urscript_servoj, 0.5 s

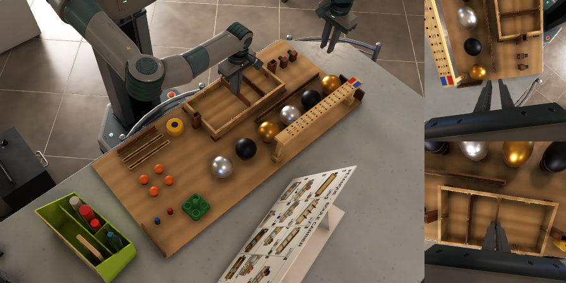R joints 84 4 -99 97 -98 81 -86, 518 96 965, 1 0 -100, -1 -100 0, 4. L joints 84 54 -80 89 86 -95 -56, 646 405 1073, 0 0 -100, -100 1 0, 20. Torso joints 814. Base. Camera 1197 -598 2181, -40 34 -85, 65 76 0
servoj([1.4681, 0.0781, -1.7240, 1.6897, -1.7064, 1.4214, -1.4991]) # right
rq_move(246) # right
servoj([1.4717, 0.9434, -1.3984, 1.5597, 1.5076, -1.6606, -0.9699]) # left
rq_move(216) # left
set_torso([0.814])
set_base([0.000, 0.000, 0.0000])

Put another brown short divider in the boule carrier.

servoj([1.4526, 0.0746, -1.7354, 1.6743, -1.7197, 1.4105, -1.5072]) # right
rq_move(254) # right
servoj([1.4717, 0.9430, -1.3984, 1.5588, 1.5076, -1.6606, -0.9705]) # left
set_base([0.000, 0.000, -0.0001])
